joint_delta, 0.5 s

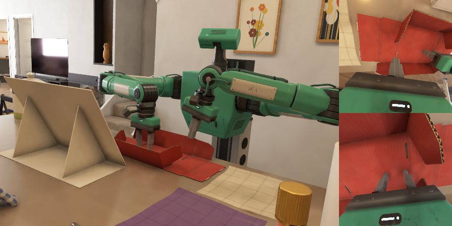R joints 94 16 -90 98 -86 90 -107, 534 23 935, 0 0 -100, 15 -99 0, 44. L joints 103 59 -87 118 108 -85 68, 496 223 1025, 4 -25 -97, 13 -96 26, 0. Torso joints 553. Base. Camera 1220 814 1286, -70 -68 -20, -70 71 6

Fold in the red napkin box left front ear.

R489500491497489489497500 L517572507630521506559500 T499 B500500500
